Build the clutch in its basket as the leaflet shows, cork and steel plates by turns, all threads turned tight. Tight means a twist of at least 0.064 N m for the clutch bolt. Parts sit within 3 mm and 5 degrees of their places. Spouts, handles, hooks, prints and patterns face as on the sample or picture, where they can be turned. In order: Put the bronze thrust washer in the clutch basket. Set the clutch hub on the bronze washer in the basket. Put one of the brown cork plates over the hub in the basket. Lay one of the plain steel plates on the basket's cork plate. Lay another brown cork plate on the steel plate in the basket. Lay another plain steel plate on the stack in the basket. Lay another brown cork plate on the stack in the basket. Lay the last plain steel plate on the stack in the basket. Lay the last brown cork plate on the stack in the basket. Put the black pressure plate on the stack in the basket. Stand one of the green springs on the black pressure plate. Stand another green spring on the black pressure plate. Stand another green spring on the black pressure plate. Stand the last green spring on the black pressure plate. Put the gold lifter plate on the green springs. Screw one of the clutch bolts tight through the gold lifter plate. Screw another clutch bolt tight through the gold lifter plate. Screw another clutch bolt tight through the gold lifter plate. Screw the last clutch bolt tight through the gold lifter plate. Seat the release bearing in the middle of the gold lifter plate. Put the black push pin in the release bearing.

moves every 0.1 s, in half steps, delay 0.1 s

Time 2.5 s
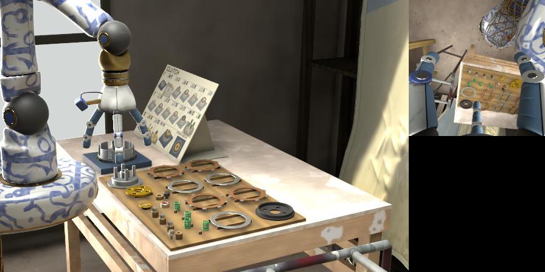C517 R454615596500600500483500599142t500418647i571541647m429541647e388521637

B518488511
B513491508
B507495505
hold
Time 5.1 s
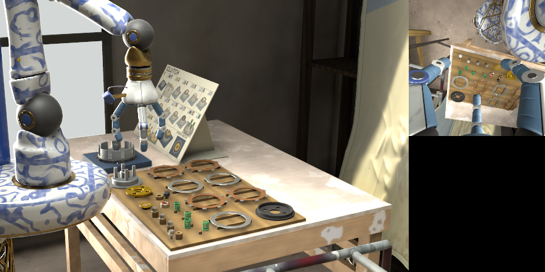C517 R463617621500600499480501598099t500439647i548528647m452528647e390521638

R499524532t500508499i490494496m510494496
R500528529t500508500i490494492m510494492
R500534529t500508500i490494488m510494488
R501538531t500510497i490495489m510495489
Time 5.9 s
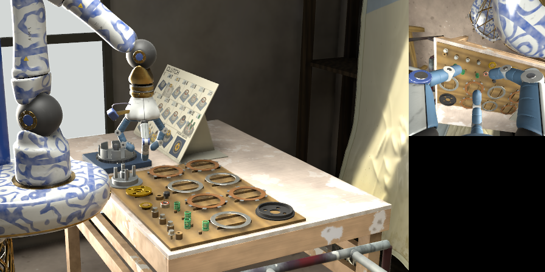C517 R463631635500600499480500598051t500463640i527516633m473516633e397521636

R499546532t500497502i499500499m501500499
R499544532t500498500
R502544533t500500496i502501501
R501546531t500505497i494497498m506497498
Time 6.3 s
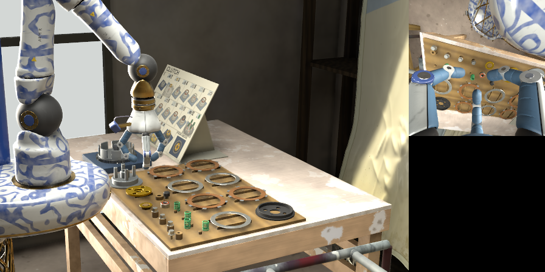C517 R463641642500600500480500598044t500467637i525514632m475514632e405521635

R501546531t500511495i486492492m514491492
R501544531t500500499i499500500m501499500
R499544532t500498500i506503503m494503503
R499544532
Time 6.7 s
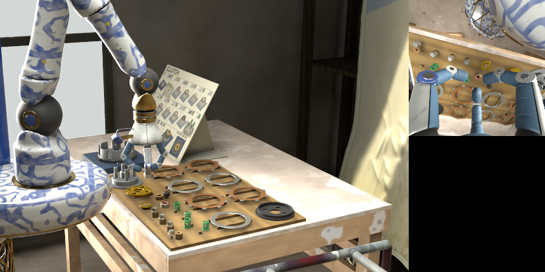C517 R463651649500600500480500598027t500475632i517510628m483509628e417523634

R500540529
R501534523
R499532517
R500532515
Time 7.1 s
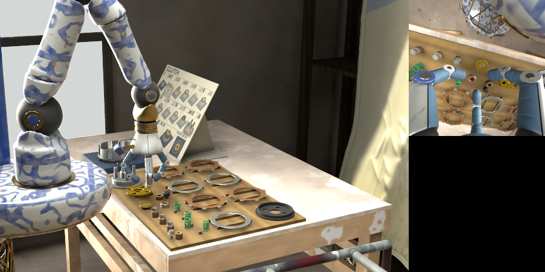C517 R463660655500600500480500598043t500470633i526515633m474515633e428526635

R501532510
R499528504t500500499
R500518500
R500506500
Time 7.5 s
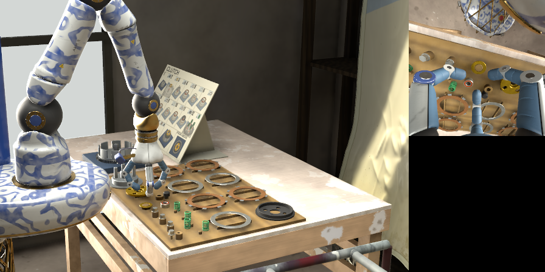C517 R463667657500600500480500598043t500470633i526515633m474515633e435529638

hold
hold
hold
R496508501500506500500
R492520502500510500500
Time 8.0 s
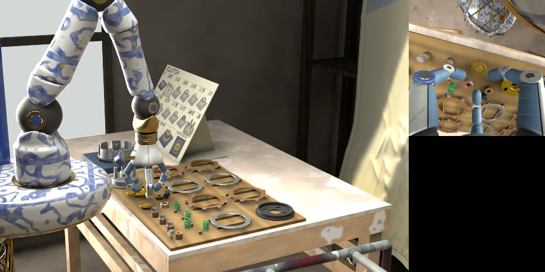C517 R463668657500600500480500598043t500470632i526515633m474515633e436530639

R494532502500508500500
R498536501500506500500
R500534500
R500526500
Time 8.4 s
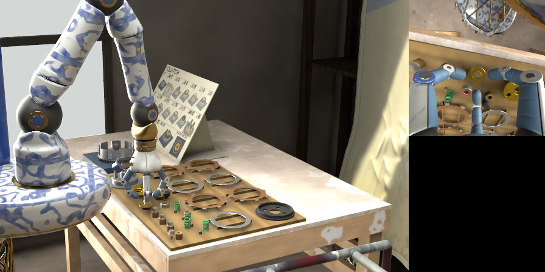C517 R462674657500600500486500599043t500470632i526515633m474515633e441533643

R498514499
hold
hold
Rt500504500i498499500m503499500
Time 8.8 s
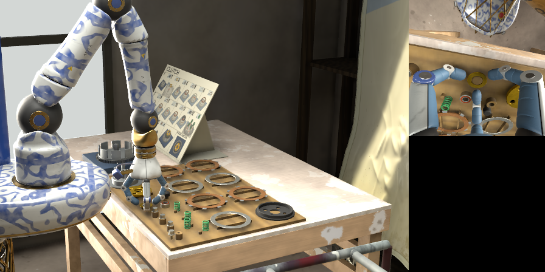C517 R461677657500600500486500599043t500470632i526515633m474515633e445535645

Rt500506500i496498500m504498500
Rm504498500
Rt500504500i496498500m504497500
Rt500503500i496497500m504497500
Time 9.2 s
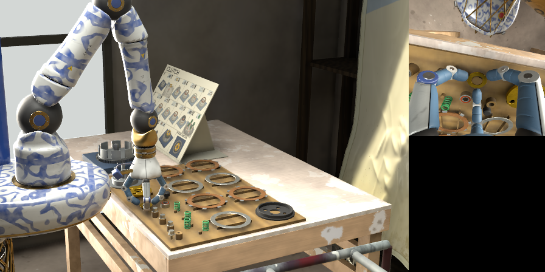C517 R461677657500600500486500599036t500475632i523513633m477513633e444535645

Ri496497500m504497500
Rt500498500i498499500m501500500
Rt500500499i497499498m503499498
Rt500502498i496498497m505498497
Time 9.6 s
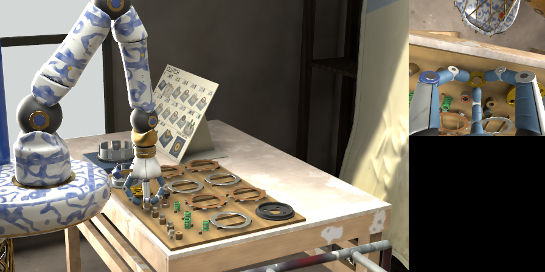C517 R461677657500600500486500599030t500477633i520511633m480511633e444535645

Rt500501499i497499498m503499498
Ri498499499
hold
hold
R500488500
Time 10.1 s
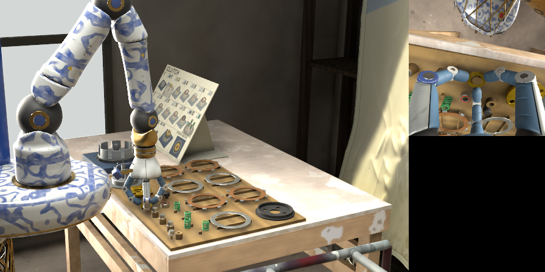C517 R461677657500600500486500599030t500476632i519511632m481511632e444535645

R501472504
R496456516
R489450533
R478462561m502498499
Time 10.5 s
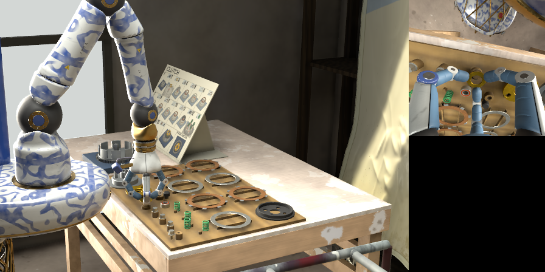C517 R461672659500600500486500599030t500476632i519511632m481511632e439532643

R469478586i498498499m503498499
R466486602t500502499
R464486605502500499500i497498498m503498498
R464486605t500503499
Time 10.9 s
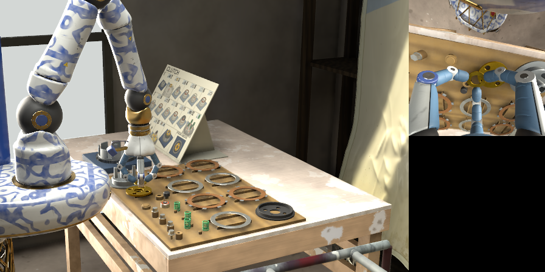C517 R456666675500600500486500599030t500476632i520511632m481511632e432529649

R464486605
R464486605i497498499
R464486605
R464486605
